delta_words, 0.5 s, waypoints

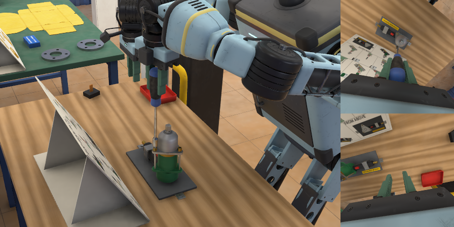R -102 638 1292, 0 100 0, -44 0 90, 30. L -25 535 1020, -1 100 2, 69 2 -72, 29. Base. Camera 849, 1 51 86, 100 -2 0

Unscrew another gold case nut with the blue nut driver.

R right 0 tipaway 0 L right 1 down 2 cw 62 close 29
